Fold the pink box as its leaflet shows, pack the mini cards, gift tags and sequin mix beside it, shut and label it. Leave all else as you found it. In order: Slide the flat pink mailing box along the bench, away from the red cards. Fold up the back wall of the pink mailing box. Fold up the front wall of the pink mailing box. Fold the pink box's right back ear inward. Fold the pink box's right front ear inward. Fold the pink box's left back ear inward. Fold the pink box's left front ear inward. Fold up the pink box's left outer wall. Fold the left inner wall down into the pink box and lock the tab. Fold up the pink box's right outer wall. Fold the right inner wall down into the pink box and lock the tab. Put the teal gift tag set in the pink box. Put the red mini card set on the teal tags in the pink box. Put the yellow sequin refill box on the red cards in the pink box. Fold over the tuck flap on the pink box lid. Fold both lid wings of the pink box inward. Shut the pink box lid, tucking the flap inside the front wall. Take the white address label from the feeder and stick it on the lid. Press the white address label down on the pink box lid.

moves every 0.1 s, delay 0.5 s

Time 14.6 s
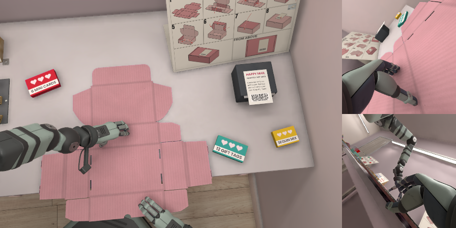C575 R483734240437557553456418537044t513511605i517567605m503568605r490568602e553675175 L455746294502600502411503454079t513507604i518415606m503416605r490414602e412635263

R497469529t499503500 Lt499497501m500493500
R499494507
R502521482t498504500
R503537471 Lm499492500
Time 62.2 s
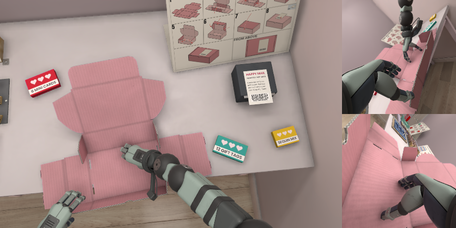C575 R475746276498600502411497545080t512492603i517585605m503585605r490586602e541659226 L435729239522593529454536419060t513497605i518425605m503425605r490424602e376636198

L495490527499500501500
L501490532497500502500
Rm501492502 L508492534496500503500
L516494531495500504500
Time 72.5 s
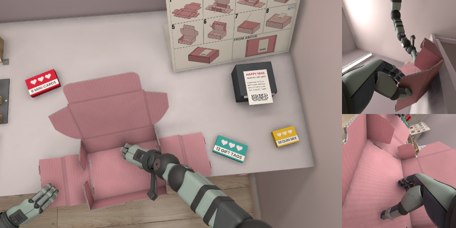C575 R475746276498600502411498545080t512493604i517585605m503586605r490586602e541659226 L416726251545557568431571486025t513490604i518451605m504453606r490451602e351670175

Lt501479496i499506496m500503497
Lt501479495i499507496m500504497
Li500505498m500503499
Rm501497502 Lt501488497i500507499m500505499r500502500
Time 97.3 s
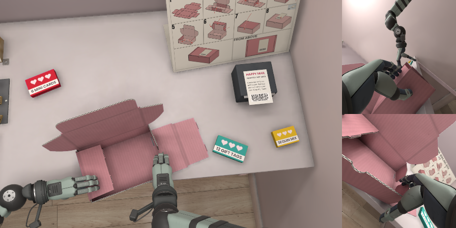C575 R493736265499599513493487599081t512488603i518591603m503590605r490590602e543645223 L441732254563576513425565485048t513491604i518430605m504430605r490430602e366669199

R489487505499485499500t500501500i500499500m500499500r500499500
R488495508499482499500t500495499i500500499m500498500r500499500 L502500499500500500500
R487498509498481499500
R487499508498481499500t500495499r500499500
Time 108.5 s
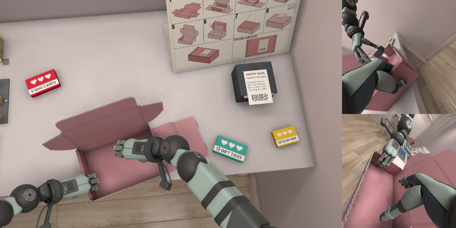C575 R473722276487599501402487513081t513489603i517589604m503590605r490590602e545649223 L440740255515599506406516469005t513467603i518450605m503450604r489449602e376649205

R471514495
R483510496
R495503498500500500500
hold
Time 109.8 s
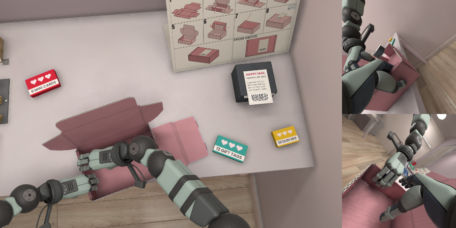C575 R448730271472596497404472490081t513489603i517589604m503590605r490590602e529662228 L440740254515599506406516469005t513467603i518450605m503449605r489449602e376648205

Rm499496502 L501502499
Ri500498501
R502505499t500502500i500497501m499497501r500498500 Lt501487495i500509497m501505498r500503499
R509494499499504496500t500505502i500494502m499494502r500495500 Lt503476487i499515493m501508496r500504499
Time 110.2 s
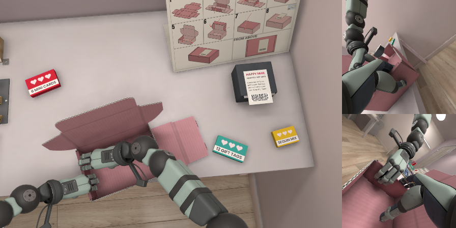C575 R449732272471596498405471490081t513489603i518590604m504592604r490590602e529664228 L440740254515599506406516468005t512467603i517450605m503449605r489449602e376649205

R518483499499508495500t500508501i500490501m499491501r500492500e519479497 Lt505469482i499520491m501510495r501505498
R529480500500510496500t500509501i500490501m500489501r500490500e529478495 Lt505470482i499520490m500510495r501505498
R537486500500509497500t500510500i500490500m500489500r500489500 Lt505470482i500521490m500511495
R540490497500509497500t499511500i500491500m500489500r500489500
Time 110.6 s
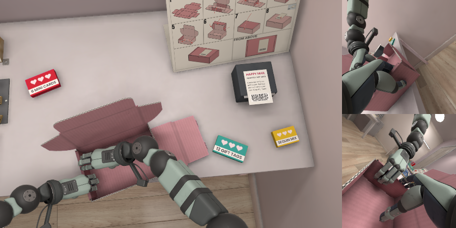C575 R449732272470595498405470490081t513490603i518591604m504593604r490590602e529665228 L440740254515599506406516468005t512467603i518450605m503449605r489449602e376649205

R539490494500509497500t499511500i500490500m500489500r500490500
R538488489500509497500t500505500i500496500m500493500r500495500
R534487486500508498500t500504500i500495500m500495500r500496500
R521491489500505499500i500498500m500499500
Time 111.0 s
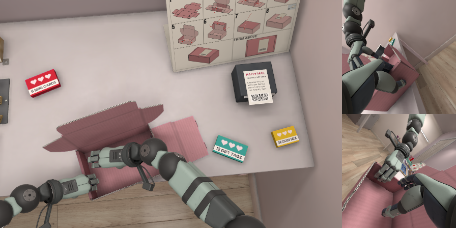C575 R460727272475597500403475502067t513500605i518578605m504581605r490578602e540657226 L440740254515599506406516469003t512466603i517450605m503450605r489450602e376649205

R508496495t501515498i500491499m500496499
Rt500501500i500499500m500497500
Rt501509499i500495500m500496500
Rt500494500i500503500m500500501
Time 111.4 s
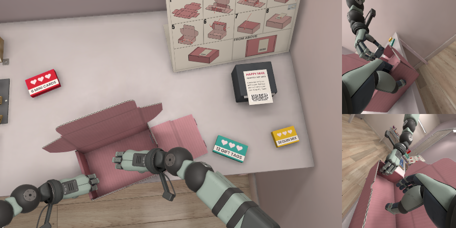C575 R474723269478598503403478514049t513509605i518570605m504571605r490570602e552651222 L440740254515599505406516469003t512466603i516450605m503450605r489450602e376649205

hold
R507495503501503501500 L500500499
R518486509502508505500 L500499499
R527481508503512508500e531504484 L498498499500502500500
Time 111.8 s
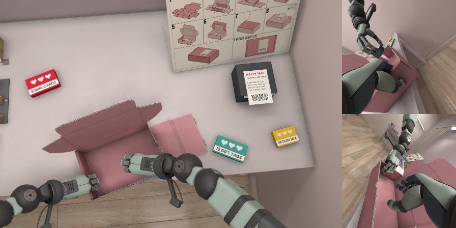C575 R478721267479598504404479516038t513516604i518565605m504567605r490568602e557648219 L440740254515599505406516469003t512466603i516450605m503450605r489450602e377649205

R530481501504513508500e536506479 L494498499500507500500
R526487488504512508500e535506476 L491499499500510500500
R517496475504512508500e534509474 L490500498500511500500t503471482i500522489
R510502467504512508500 L490499499500511500500
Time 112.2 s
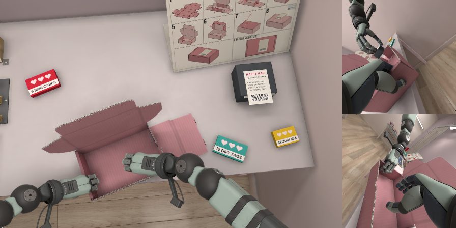C575 R481719269476597506405476521043t513512604i518567605m504568606r490568602e561647217 L440740254515599505406516469003t512466603i516450605m503450605r489450602e377648205

R509504465504513508500 L491498500500511500500
R509504464504513509500 L492499500500512500500
R508505464504512509500 L492500500500512500500i499521490r500502499
R508505464504512508500 L494499500500509500500
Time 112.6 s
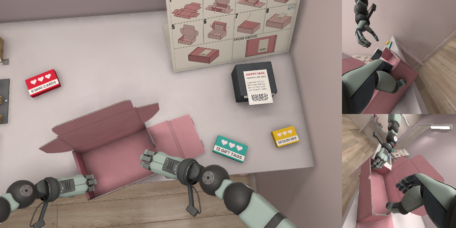C575 R491713267468593516413464535044t513511604i518567605m504568606r490568602e573649209 L437740254515599503404516479003t513466603i516450605m503451604r489451601e377649205

R508505464504512508500 L497499499
R507503472503509506500 Lt502471483i499523489r500502500
R503501486502505503500
hold
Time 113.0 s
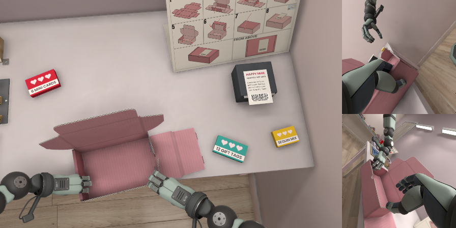C575 R494715251460587530428450549044t513511604i518567605m504568606r490568602e589658194 L433740254516599500401516498003t513465603i517449605m503451604r489452601e379650207

Lt501471483i497520491r500503499
hold
Li496518492
Lt501470482i495516493
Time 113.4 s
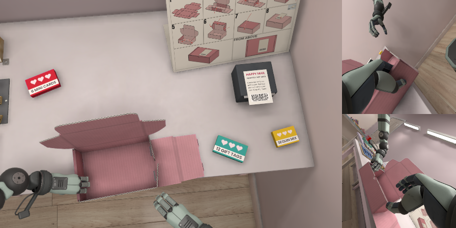C575 R497716240458582539440442555044t513511604i518567605m504568606r490568602e594666184 L432739254516599500401516501003t514466603i519449605m503451604r489451602e379650207

L500499498
R500499499 L500499498t502471483i497520491
L499499498
hold
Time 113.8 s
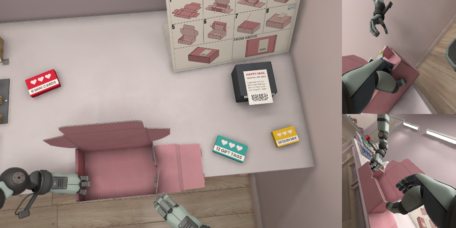C575 R497716241458582539440442555044t513511604i518567605m504568606r490568602e594666185 L432740254516599500401516501003t513466603i522450605m503451605r489451602e379650207

Li498521490
R501500500 L500499499t502476487i499518492m501508496
R510506506502499503500 L500498499t500490497i499507498m501503499r500501500
R522514512505499507500 L500497499t499500500i499500500m500499500r500499500
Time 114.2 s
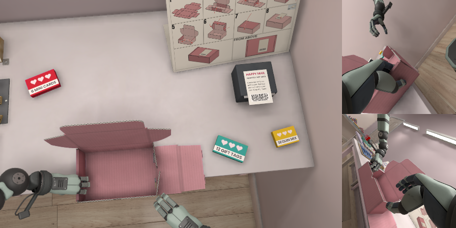C575 R497716241458582539440442555044t513511604i518567605m504568606r490568602e594666184 L432739254516599500401516501003t512466603i518450605m502450605r488451602e379650207

R532521512507499508500 L501497499t500501500i501499500
R536525508508499508500 Li501499500m500499500r500499500
R536526506508499509500 Lt500500499i500499500r500499500
R535527505508499509500 Lt500502500i501498500m500497500r500497500
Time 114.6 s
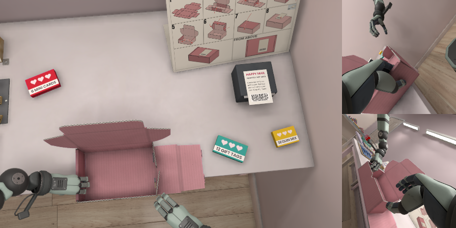C575 R498717242456581540440441554044t513511604i518567605m504568606r490568602e595667183 L432739254516599500401516501004t512466603i515449605m502450605r488451602e379650207

R528530505507499508500 Lt500508500i500494500m500494500r500493500
R521535504507499508500 L499498499t501514501i501490499m500491500r501491500
R510539503505499506500 L499487499t501514501i500489500m500489500r501490500
R501540503504500504500 L499475499t501513501i500489500m501489500r501489500
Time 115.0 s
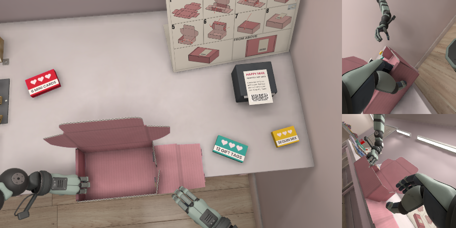C575 R513727246446570547448428547044t513511604i518567605m504568606r490568602e597673179 L432739254516599500401516501008t512468603i517447606m503448605r488449602e379649207

R497525501 L500467499t500512500i500490500m501488500r500489500
R498509499 L501468498t500512500i500490500m501489500r500488500
L506479503500494501500t500512500i500489500m500488500r500488500
L514492508499487503500t500512500i500489500m500489500r500489500
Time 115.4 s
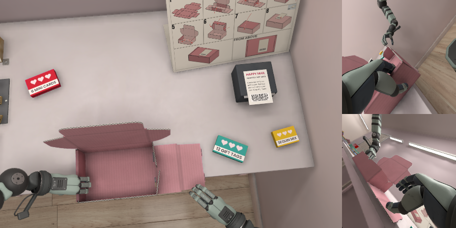C575 R522742248438559552455419538044t513511604i518567605m504568606r490568602e591683189 L432737254516599499401516501028t512480604i518438605m503440605r489440602e379648206

L519498512499484503500t500512500i500491500m500489500r500489500
L519499513499483503500t500509500i500492500m500492500r500492500
L519500512499483503500i500496500m500496500
L519501511499483503500t500502500
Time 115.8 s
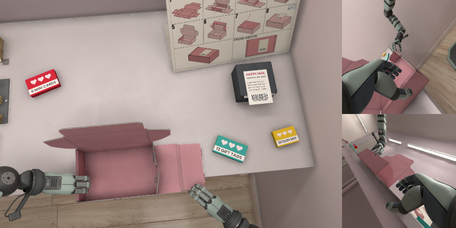C575 R521748249437557553457418537044t513511604i518567605m504568606r490568602e587690192 L433725255515599500401515498056t512494604i518425606m503425605r489426603e378641202

L517505511499483503500
L514510510499483503500e512505510
L511515507499483503500e511507510
L507519505499483503500e511507510
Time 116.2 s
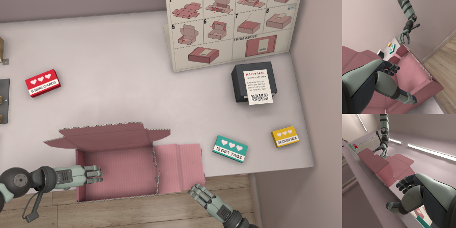C575 R521748249438557553457418537044t513511604i518567605m504568606r490568602e587690192 L441725260510600501404510473080t512506604i518414605m503414605r489415603e382639204

L505521503499484504500e513508511
L503521502499485503500
L503522501500490502500
L502522502500496501500
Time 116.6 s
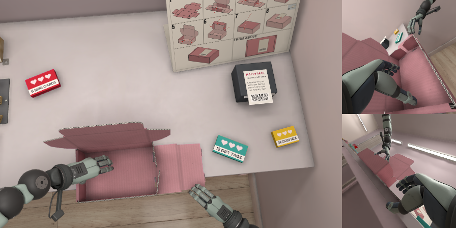C575 R521748249438557553457418537044t513511604i518567605m504568606r490568602e587690192 L447728264505600501412505452080t512507604i518414605m503414605r489415603e386639207

L501521501
L500519500
L499516499
L499512499
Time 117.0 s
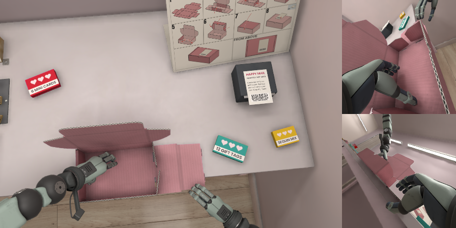C575 R521748249438557553457418537044t513511604i518567605m504568606r490568602e587690192 L450738266500600500426500433080t512507604i518414605m503414605r489415603e392643212

L498511498
L497510498m500498501
Lm500497501
hold
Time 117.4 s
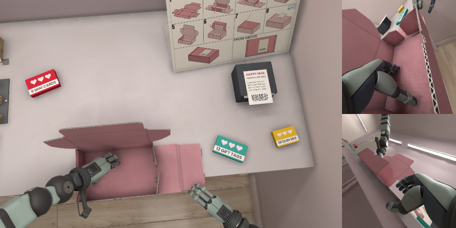C575 R521748249438557553457418537044t513511604i518567605m504568606r490568602e587690192 L450746267500600500426501432079t512507604i518414605m504416605r489415603e394649215

L497510497t501498501
Lm499495502
R499500501
R499500502
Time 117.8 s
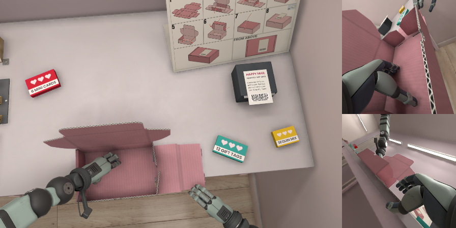C575 R521748249438557553457418537044t513511604i518567605m504568606r490568602e587690193 L451746267501600502426502432080t512508604i518414605m504417604r489415603e394650215

Lt501498501m499494501
hold
Lt501497501m499493501
hold
R499500507 Lm499492501
R499500520500499500500e495503506
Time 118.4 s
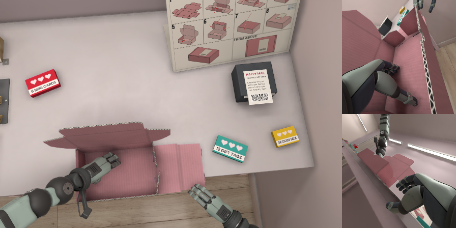C575 R521748249438557553457418537044t513511604i518567605m504568606r490568602e587690193 L450746267502600502426503432080t513508604i518414605m504417605r489415603e394650215

R498500528e493504508
R497499526 Lm498492500
R498494517500499499500 Lm498491500
R500484507502498498500
R500478500505496496500t500503501i500497501m500496500r500497500 Lm498490500
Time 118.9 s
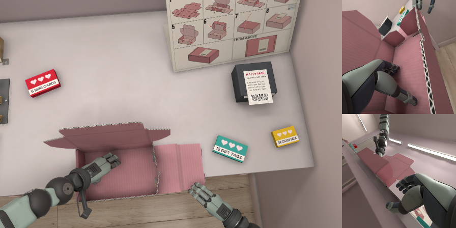C575 R521748253437557553456418537044t513511604i518567605m504568606r490568602e586691194 L450746267502600502426503432079t513507604i518414605m504416605r489415603e394650215

R499476497507494494500t500505501i500495501m500494500r500495500
R497477498509492492500t500501500i500495500r500495500
R494477501510490491500i500494500m500494500r500495500 Lm498490500
R491477503511489491500t499498500i500493500m500494500r500495500
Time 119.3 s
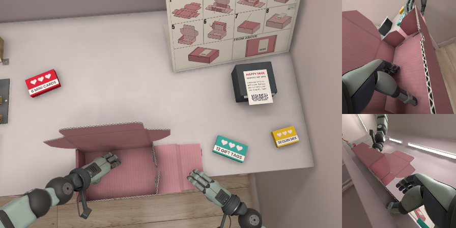C575 R521745260437557552455418535044t513511604i518567605m504568606r490568602e584689196 L450746267502600502426503433079t513507604i518414605m504416605r489415603e393650215

R489478505511490491500i500494500m500494500r500495500 Lm498489500
R488480506510490491500i500493499m500494499r500495500 Lm498489499
R488483507509491491500i500493500m500494500r500495500
R489487507507493493500i500494500m500495500r500495500 Lt500495501m500498500
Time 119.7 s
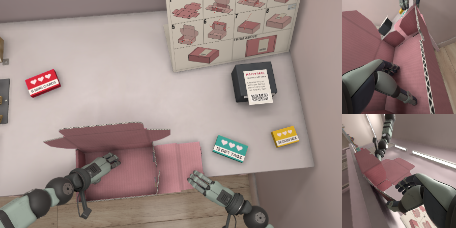C575 R520737259437557553445419522037t513513605i518562606m504562606r490563602e587683195 L450746267502600502426503433079t512507604i518414605m503416605r489415603e393650215

R492491506i500495500m500495500r500495500 Lt500489502i500504501m501505501
R496496504i500494500m500495500r500495500 Lt500481503i500508502m501510501
R499499503i500494500m500495500r500495500 Lt500478503i500509502
R500501501i500494500m500495500r500495500 Lt500481503i500507501
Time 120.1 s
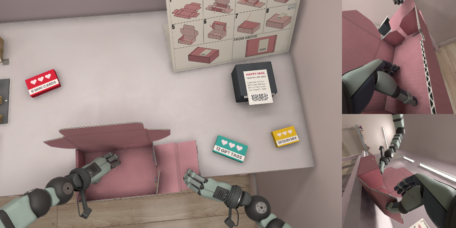C575 R515727262437558552431427498031t513510605i518553605m504554605r490556602e587672198 L450746267501600502426502432081t513508604i518414605m502409605r489415603e394650215

R501502500i500495500m500495500r500494500 Lt501485503i500504501
R501502500t500506499i500498499m500499499r500494500 Lt501491501i500502500m501505501
R501502500t501512499i500495498m500499499r500492500 Lt501495501i500501500m501503501
Rt501519497i499494497m500498498 Lt500497501i500499500
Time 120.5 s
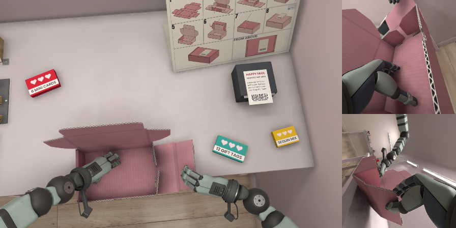C575 R513725264437558552430429494025t513510605i518547606m504548606r490550602e586671199 L451746267501600501426501432080t512506605i518417606m503410604r489415603e394649215

Rt501522495i499493496m500496498 Lt500498501m500502501
R499500500i500496497 Lt500499500i500498500
Rt501516495i499493496m500493498r500498500
Rt502515496i499491495m500494499 Li500499500
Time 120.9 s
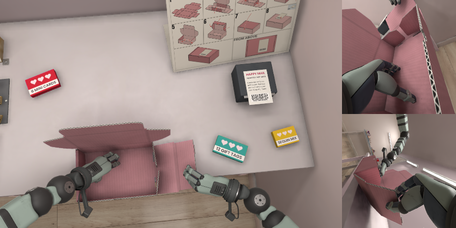C575 R514726264437558552430429494018t513512605i517541605m504544605r490544603e586671200 L451746267500600501426501432075t512503605i518419606m503413605r489415603e394649215

Ri498490495
Rt502515496i498489494m500497500r500499499 Lt500499501
Rt502517495i498489494m501495499 Lt501500500i500498499
Lm500501501
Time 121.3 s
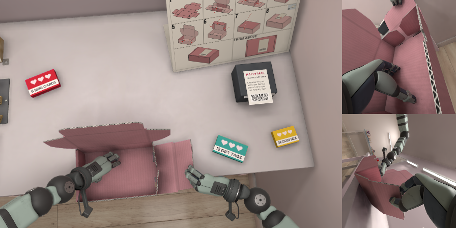C575 R514726264437558552430429494000t513525603i518536603m504540603r490539603e585672200 L451746267500600501426501432076t512504605i518417606m503413605r489415603e394649215

hold
R498500499
hold
Lt501500500
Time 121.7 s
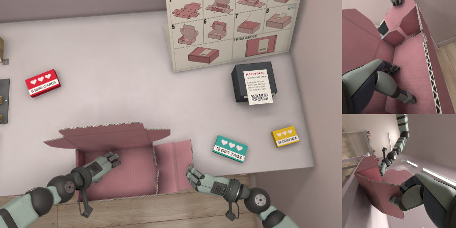C575 R514726264437558552430429494000t513525603i517536603m504537604r490538602e586671199 L451746267501600501426501432077t512505605i518417606m503413605r489415603e394649215

hold
R498500500500500499500m499495497
R495499500501500494500
R492498500502500488500
R490497500502500484500
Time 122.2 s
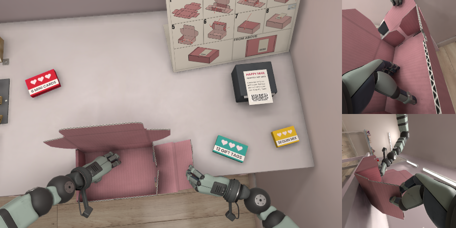C575 R514726264437558552430429494000t513525604i517535603m506536604r490538602e586671199 L451746268501600501426501432078t512505605i518415605m503414605r489415603e394649215

R490497500501500483500e498475500 Lt501500500
R490498500501500483500
R490500500501500483500
R491502500501500483500
R493505500501500484500
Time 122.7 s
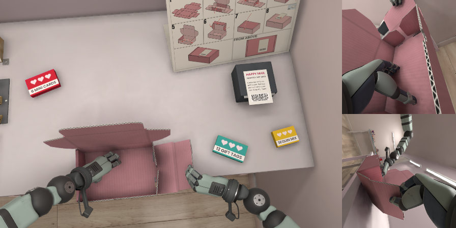C575 R513726264444564553422438493000t513525604i517535603m503536604r490538602e585664199 L451746267501600501426501432078t512505605i518415605m503414605r489415603e394649215

R493507500501500485500
R492508500501499485500
R491509500502499485500
R491509500502500485500
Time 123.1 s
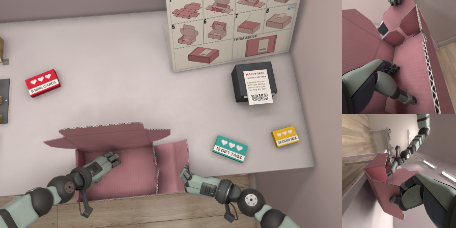C575 R511725264461574554409458492000t513525604i517535603m503536604r490538602e583654200 L451746267501600501426501432078t512506604i518415605m503414605r489415603e394649215

R491509500501500485500
R490510500501500486500
R489511500501500487500
R489512500501500487500
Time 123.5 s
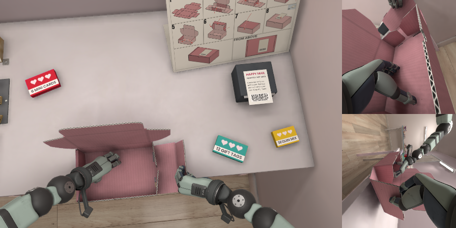C575 R509728264478580556402480491000t513525604i517535603m503535604r490538602e577646204 L451746267501600501426501432078t512506604i518415605m503414605r489415603e394649215

R489512500501500488500
R490512500501500490500
R494510500501501494500
R498507501
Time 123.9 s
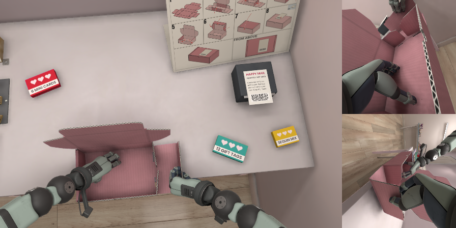C575 R507731264493582557400498491000t513525604i517535603m503535604r490538602e570641207 L451746267501600501426501432078t512505604i518415605m503413605r489415603e394649215

R500499501t504518494i499491495m502494496r501497499
R499491501e503496496
R496485500
R493482499
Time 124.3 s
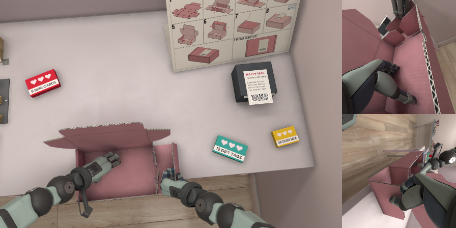C575 R503735263508581559402516491000t512525604i517535603m503536604r490538602e559637213 L451746267501600501426501432078t512505605i518415605m503413605r489415603e395649215

R491483499
R490484499
R487485499
R483485499
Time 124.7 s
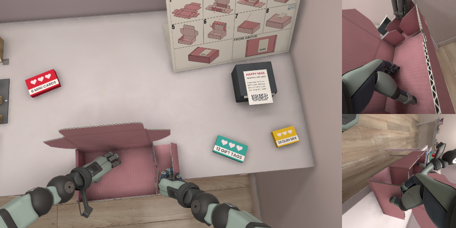C575 R503733263509581559402517492000t512525604i517535603m503536604r490537602e559635212 L451746268501600501426501432079t512506604i518415605m503414605r489415603e394649215

R479487498
R477489498
R477492498500500500500t505519494i499493496m502493495
R477494498t504515496i500494497m502494496r500497498
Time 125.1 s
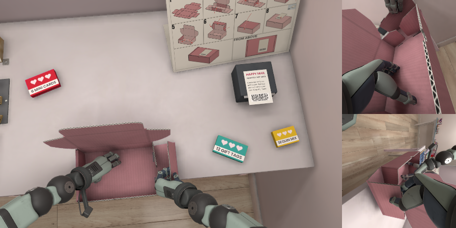C575 R499726263509581559402517492000t512524604i517535603m503536604r490538602e557630210 L451746268501600501426501432079t512506604i518415605m503414605r489415603e394649215

R489497499t502506499i500498499m501498499r500498499
R503498501t501500500i500501500m499500500r500499500
R513499502500500502500t501500500r501500500
R516500502t500500499i500501500m500501499
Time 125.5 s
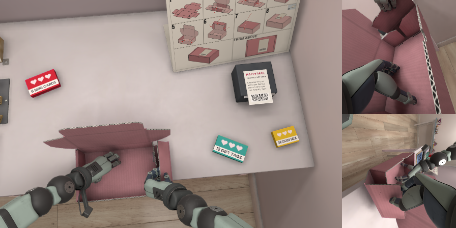C575 R491721262509581559402517492000t511524604i517534602m503536604r490539603e551627210 L451746268501600501426501432079t512506604i518415605m503414605r489415603e394649215

R518502502500500503500t500500499i500501500m500501499r501501499
R518504502499500504500t500498499i500503500m500503499r500503500
R518504502499500506500t500495500i500510501m499509501r500506500
R518501502500500507500t500499501i500509502m500507501r500503499e527514493
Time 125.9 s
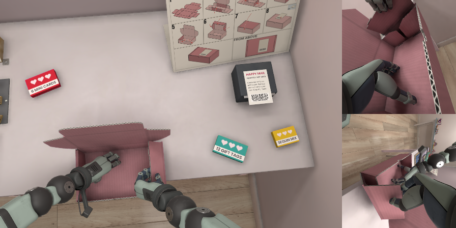C575 R488720262509581559402518491001t511522604i517535603m503537604r489540603e550626210 L451746267501600501426501432078t512505605i518415605m503413605r489415603e394649215

R515495502500500506500t501498501i500513502m499509501r500507500e523510491
R511488501499500505500t501497501i500513502m500511501r500513500
R507479501499500504500t501493500i501514501m501514501r500516500
R505475500500500504500t500491500i501514501m500512501r500512500
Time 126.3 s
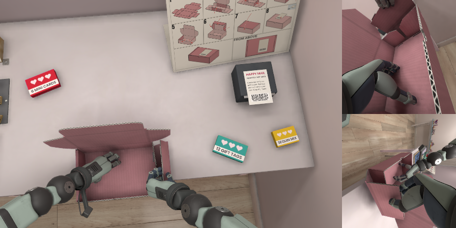C575 R497721263505581558401512491005t512520603i517537602m503539603r490542603e560629207 L451746268501600501426501432078t512505604i518415605m503413605r489415603e394649215

R502482500500500503500t500489500i501513500m501514500r500512500
R500493500t500493500i500509500r500509500
Rt500497500
Rt500501500
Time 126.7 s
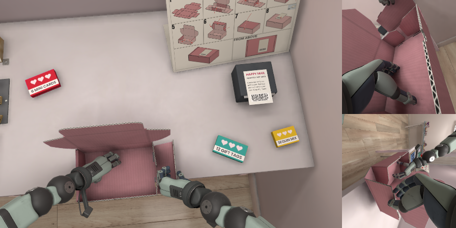C575 R503717263497582557400503491023t512516605i517552605m502551605r490552603e568631202 L451746268501600501426501432079t512506604i518415605m503414605r489415603e394649215

Rt500502500
Rt500503500
R505500499497502501500t500504500i500497500m500497500r500496500
R517499498492505503500t500505500i500496500m500496500
